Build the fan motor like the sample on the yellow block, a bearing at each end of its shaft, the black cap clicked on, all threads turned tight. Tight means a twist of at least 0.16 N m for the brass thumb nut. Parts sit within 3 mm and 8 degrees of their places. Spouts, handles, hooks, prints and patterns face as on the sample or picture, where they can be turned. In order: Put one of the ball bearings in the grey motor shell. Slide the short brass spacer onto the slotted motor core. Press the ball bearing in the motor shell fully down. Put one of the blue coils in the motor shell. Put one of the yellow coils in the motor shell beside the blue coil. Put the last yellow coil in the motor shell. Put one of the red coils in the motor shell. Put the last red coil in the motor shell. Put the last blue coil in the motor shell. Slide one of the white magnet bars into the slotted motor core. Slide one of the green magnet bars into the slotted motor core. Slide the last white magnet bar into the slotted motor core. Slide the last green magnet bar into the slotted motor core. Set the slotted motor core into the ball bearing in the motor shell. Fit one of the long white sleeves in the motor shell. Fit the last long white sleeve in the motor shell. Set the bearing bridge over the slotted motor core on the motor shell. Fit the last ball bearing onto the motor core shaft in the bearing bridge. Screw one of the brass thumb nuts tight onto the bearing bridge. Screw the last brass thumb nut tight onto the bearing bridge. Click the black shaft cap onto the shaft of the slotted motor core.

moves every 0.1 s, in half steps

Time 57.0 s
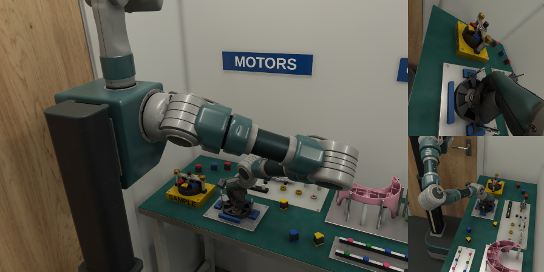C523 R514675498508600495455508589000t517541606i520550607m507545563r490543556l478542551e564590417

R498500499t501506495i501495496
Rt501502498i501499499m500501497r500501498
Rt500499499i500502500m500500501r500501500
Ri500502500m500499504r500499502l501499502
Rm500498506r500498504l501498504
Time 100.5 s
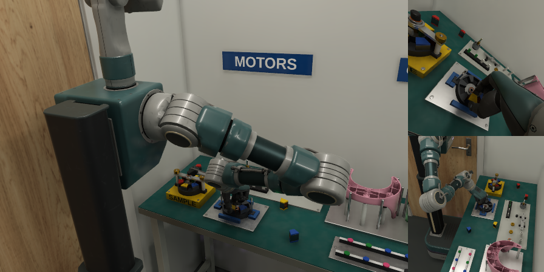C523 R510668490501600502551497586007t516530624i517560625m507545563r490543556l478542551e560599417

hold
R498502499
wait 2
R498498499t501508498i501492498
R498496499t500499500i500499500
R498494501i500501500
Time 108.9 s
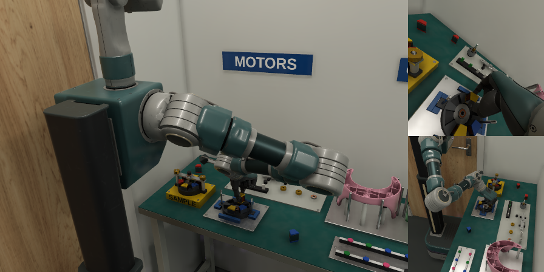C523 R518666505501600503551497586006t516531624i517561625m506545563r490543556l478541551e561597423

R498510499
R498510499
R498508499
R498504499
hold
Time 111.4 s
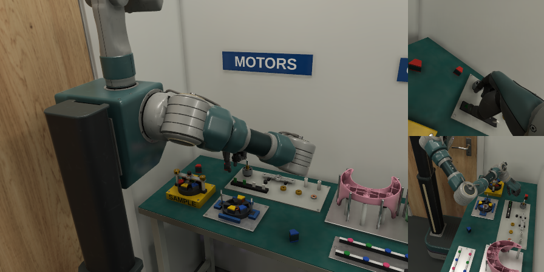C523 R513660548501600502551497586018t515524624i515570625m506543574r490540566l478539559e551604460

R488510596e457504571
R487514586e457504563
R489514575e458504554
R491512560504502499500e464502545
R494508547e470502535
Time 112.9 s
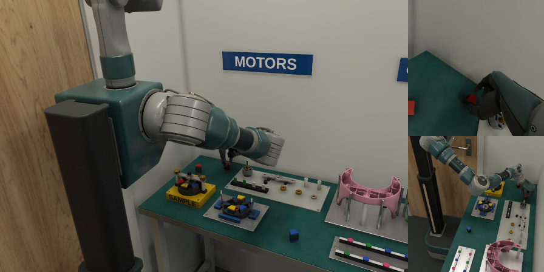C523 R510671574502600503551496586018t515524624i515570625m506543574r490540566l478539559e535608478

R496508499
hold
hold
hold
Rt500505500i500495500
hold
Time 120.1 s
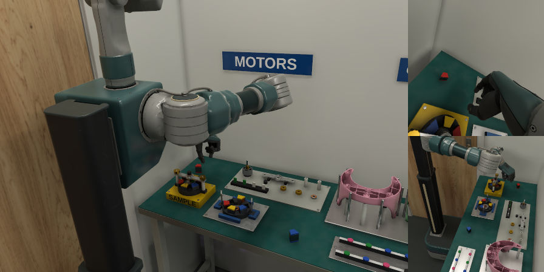C523 R488649546502600503557497582017t515524624i515570625m506543574r490540566l479539560e542569490

R467540587502450499500
R469550580502454499500
R473552569502460499500
R476546560502468499500e470518520
R482538548501478502500e468520521
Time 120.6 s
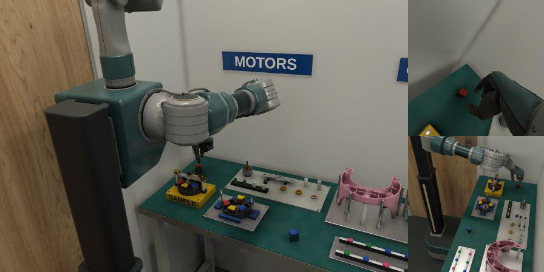C523 R481661567502600503521496598017t515524624i515570625m506543574r490540566l479539560e534573496

R485528537501486502500e480526509
R491516519e488528503
hold
R498500501502500499500
hold
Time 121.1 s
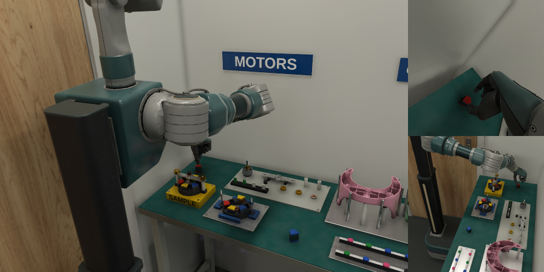C523 R479664572501600504515496599017t515524624i515570625m506543574r490540566l479539560e531577497

R498502499
R496512501
R492522502500502500500
R492528502
R496526501
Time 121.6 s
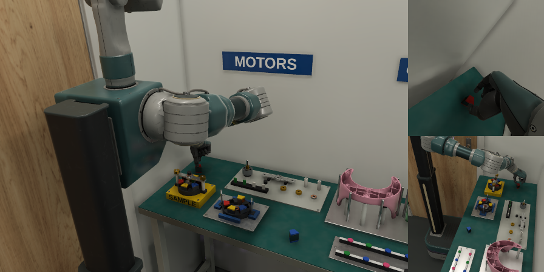C523 R478668573501600504516496599017t515524624i515570626m506543574r490540566l479539560e529580497

R499522498
R499514498
R498508499
R498504499
hold
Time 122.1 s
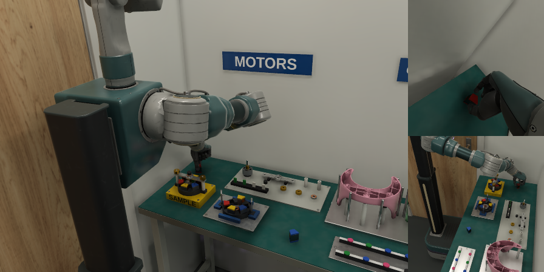C523 R478672573501600504516496599017t515524624i515570625m506543574r490540566l479539560e528583497

hold
Rt500503500i500497500
Rt500505500i500494500
hold
Rt499504500i500494500
Rt500504500i501494500
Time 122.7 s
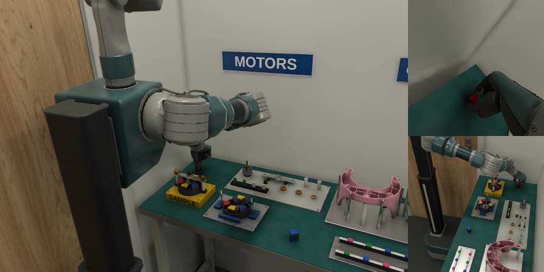C523 R478672573501600504516496599009t515529624i515564626m506543574r490540566l479539560e529583497

Rt500504500i501494500
Rt500499500i500498500
Rt501506498i501493497m500500499l500500499
Rt501513496i502487495m500500497r500500497l501500497
Rt502518494i503484494
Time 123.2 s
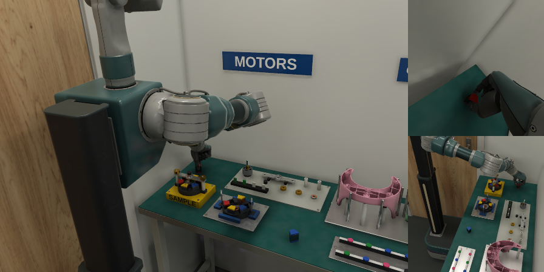C523 R478672573501600504516496599006t515530624i516560625m506543573r490540564l479539558e529583497

Ri502485495m500500497r500500497
R496500499m500500497r500500497l501500497e502526491
Ri502484494m500500497e510552475
Rm500500497r500500497e510566466
R499500498m500500497r500501497l500500498e503568466
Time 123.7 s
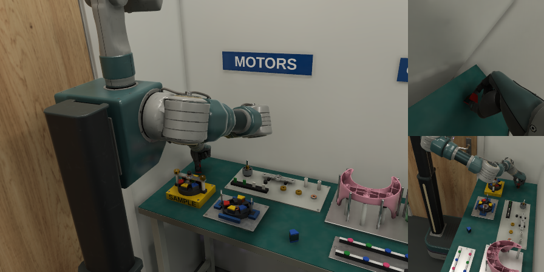C523 R478672573500600504516496599006t515531624i516561625m506544568r490540560l479539555e530592493

Re497568466
Rm500500497r500501497l500501498e491568465
Re486566464
Rm500500497r500501498e481566466
Rm500501498l500501499e474564465
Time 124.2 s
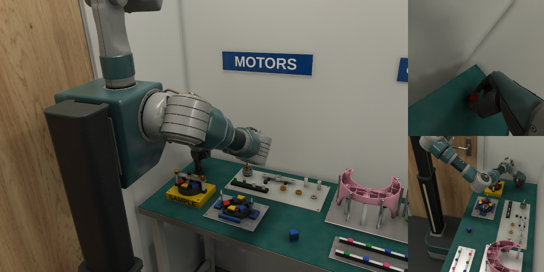C523 R478672573500600504516496599006t515531624i516561625m506544564r490541557l479540552e528609483

R498502499e469562467
Re463558468
Rm500501499r499501499l500501499e457556470
Re451552470
R497500497499498498500e449548472
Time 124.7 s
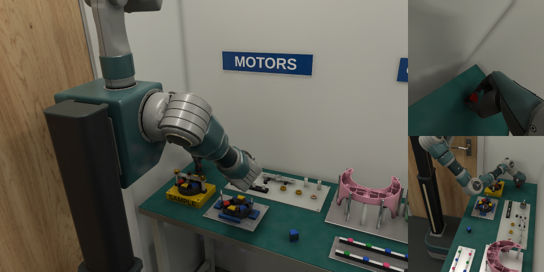C523 R478672573500600504516496599007t515531624i516561625m506545563r490542556l478542551e518625475

R504488482499492498500e482528472
R514470465500484500500e527508468
R531452446502472499500e565490458
R540446432500462500500e588478448
R543446420500452500500
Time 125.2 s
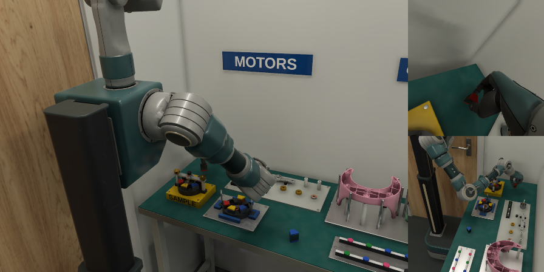C523 R486663560500600504493496600007t515531624i516560625m506545563r490543556l478542551e526627464

R544450416498444501500
R547460413498440501500
R547472413499438502500
R547486413499438502500
R547494413499440502500
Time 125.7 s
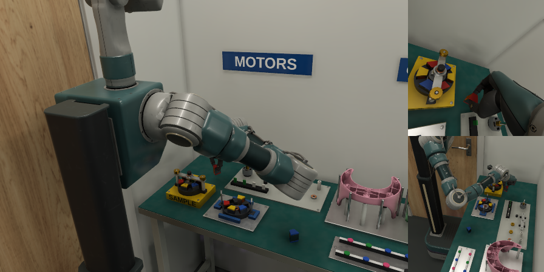C523 R499656537498600503441497581007t515531624i516560625m506545563r490543556l478542551e549613446

R549498413498440501500
R549498413498438501500
R549498413499438502500
R551498410499438502500
R552498408498442501500
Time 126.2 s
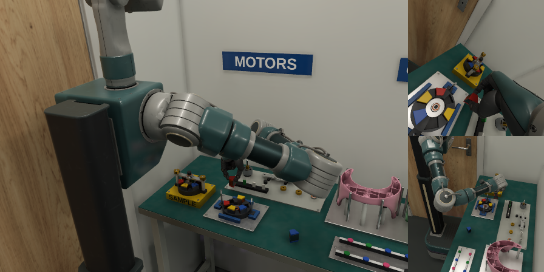C523 R513655514497600501407497537007t515531624i516560625m506545563r490543556l478542551e559602430

R552500408498446501500
R545512418498452501500
R536526433498460501500
R520538459498474501500
R508544483498484501500
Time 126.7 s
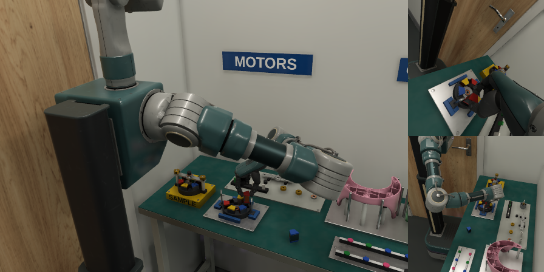C523 R523662497496600500400496504007t515531624i516560625m506545563r490543556l478542551e561598422

R498530499
hold
R498500499
hold
R498500499
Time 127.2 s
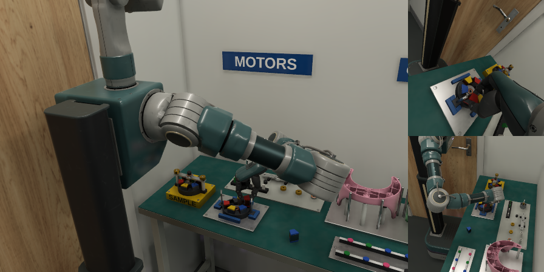C523 R523664497496600499400496501007t515531624i516560625m506545563r490543556l478542551e560599423

R495502503
R493504504502502499500
R495506503502504499500
R498508499
R498510499
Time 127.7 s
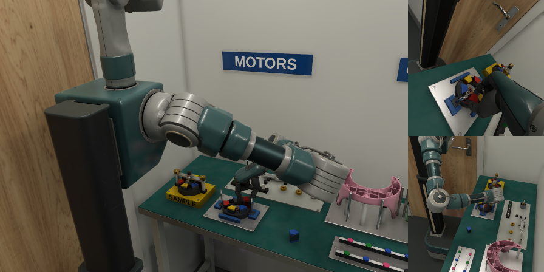C523 R522666497496600500400496503007t515531624i516560625m506545563r490543556l478542551e560600423

R498510499
R498508501
R498508501
R498508499
R498508499
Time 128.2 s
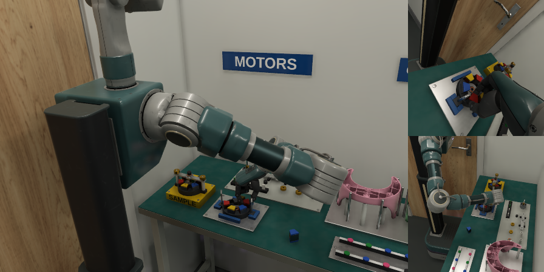C523 R522669497496600500400496503007t515531624i516561625m506545563r490543556l478542551e559601423

R498506499
hold
hold
R496498499t501509498i501491498
R496496499t500501500i500499500
R498494499t500499500i500501500
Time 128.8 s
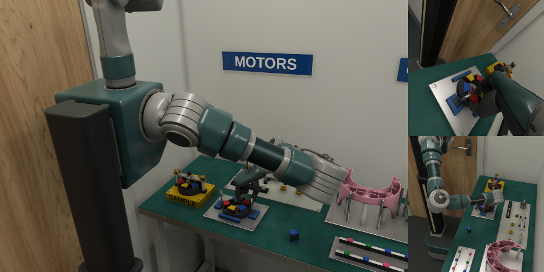C523 R522669497496600500400496503008t515530624i515562626m506545563r490543556l478542551e559602423

R498490501t500499500i500501500
R498480501t500498499i500502499
R498468499500498500500t500498500i500502500
R499450496499494498500t500495500i500506500m500500502r500498502l500499501e513474501
R502436493498486499500i500506500m500499507r500498506l501498505
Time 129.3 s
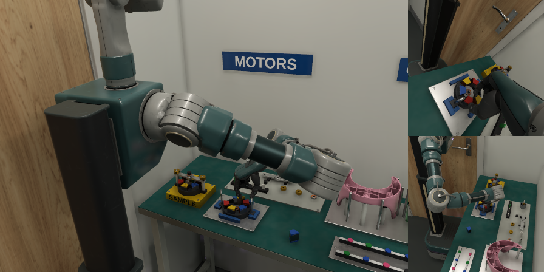C523 R522661497497600500400497500014t515526624i516566625m506545564r490541557l478541551e561599423

R515446479496468499500m500499505r500500505l500499504
R530464463492452500500m500498508r500500504l500499503
R536484455491444498500i499501500m500500505r500500502l501498503
R534494456491442498500m500500505r500500502l501498503
R531498459491442496500r500500502
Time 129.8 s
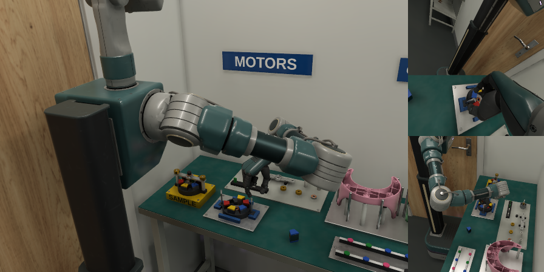C523 R531654487499600492410496457018t515524624i515570625m506544573r490541563l479538557e562595426

R529500461492442494500r500500502l500500502
R527500462492442494500r500500502e505488517
R527500462492442494500m500500501r500500502e513466517
R527500462494442491500l501501501e516454514
R527502462494442491500r500499501e515454510
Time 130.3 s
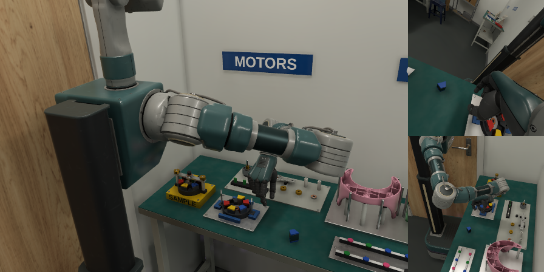C523 R540654477511599489445497417018t515524624i515570625m507544574r490541565l479539559e564589431

R527506460494444493500e511462503
R527510460496444493500e507472496
R527514460497444490500e506478490
R529518459497444490500e505484480
R530526457500444492500
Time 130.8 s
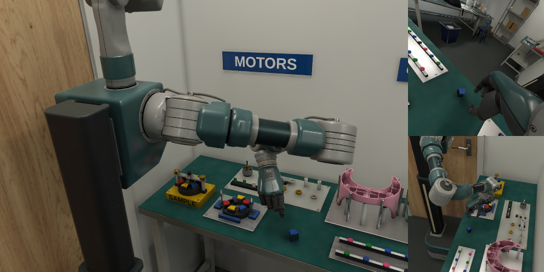C523 R548658467522597495494496400018t515524624i515570625m507544574r490540566l479539560e567582429

R530532457500446492500
R527530460500456494500
R521524470500470494500
R510514483501486496500
R502504493499496498500
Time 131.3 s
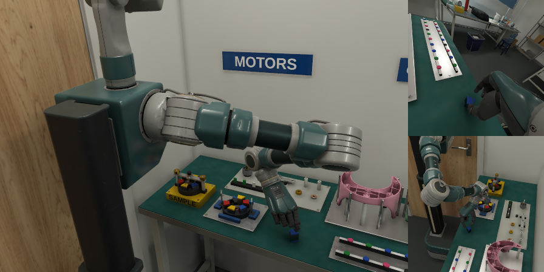C523 R554664460527596503523497403018t515524624i515570625m507544574r490540566l479539560e566581422

hold
hold
R498510499
R499522498501502502500
R499528498
R498528501
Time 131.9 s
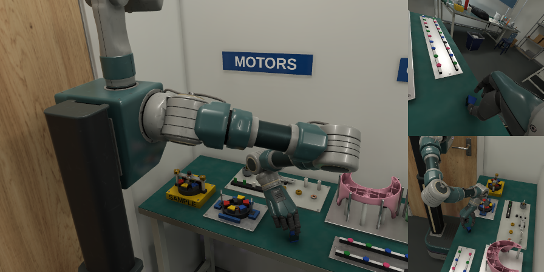C523 R555668460526597502522496403018t515524624i515570625m507544574r490540566l479539560e566582422

R496522501
R498514499
R498508499
hold
hold
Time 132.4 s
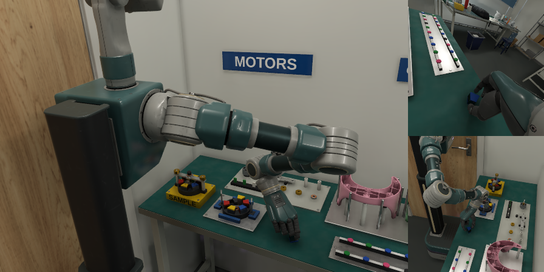C523 R555672460526597502522496403018t515524624i515570625m507544574r490540566l479539560e566584424

hold
Rt500504500i500496500
hold
Ri500495500
R498500499t500503500i500495500
Rt500503500i500495500
Ri501495500
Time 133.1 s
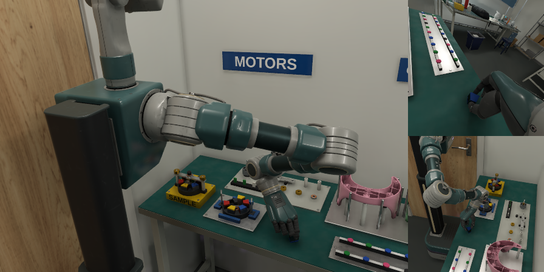C523 R555672460526597502522496402009t515529624i515563625m507544574r490540566l479539560e566584424

Rt500503500i501495500
Rt500501500i500497499
Rt501508498i501492497m500500498r500500499l500500499
Rt501514496i502486495m500500497r500500497l500500497
R491486504500508500500t502517495i503485495
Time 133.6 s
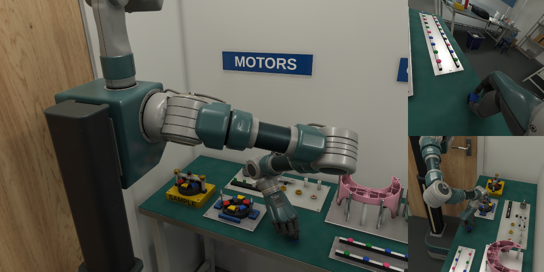C523 R555672460526597502522496402007t515530624i516560625m507544573r490540565l479539558e566584424

R481464515500524500500i503485495m500500497r500500497
R474448527502540499500t501517495m500500497r500500497l501501498
R467440533499554498500i502484495m500500497l501501498
R466442536500562500500m500500497r500500497l501501498
R468446535500564500500t502516495m500500497r500501497l500500498
